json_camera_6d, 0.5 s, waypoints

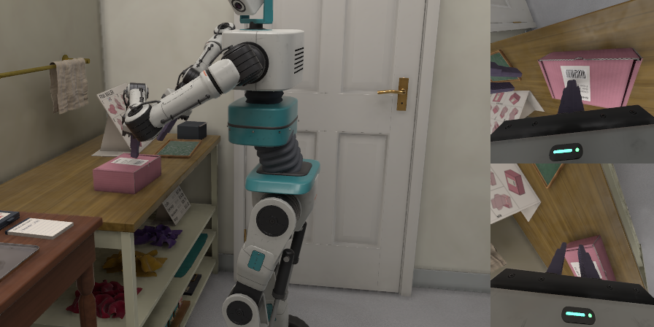R -326 -110 1998, -54 75 39, 54 66 -53, 30. L -394 -35 1896, -16 76 63, -22 59 -77, 0. Base. Camera 577, 1 -96 -26
{"right": {"position": [-0.326, -0.110, 1.998], "rotation": [0.650, 0.076, 0.756, 0.536, 0.659, -0.527], "gripper": 0.030}, "left": {"position": [-0.394, -0.035, 1.896], "rotation": [0.962, 0.264, -0.068, -0.218, 0.595, -0.774], "gripper": 0.000}, "base": [0.000, 0.000, 0.000]}

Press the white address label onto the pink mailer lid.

{"right": {"position": [-0.325, -0.121, 2.015], "rotation": [0.682, 0.112, 0.723, 0.542, 0.587, -0.601], "gripper": 0.030}, "left": {"position": [-0.387, -0.020, 1.899], "rotation": [0.963, 0.262, -0.068, -0.217, 0.594, -0.775], "gripper": 0.000}, "base": [0.000, 0.000, 0.000]}
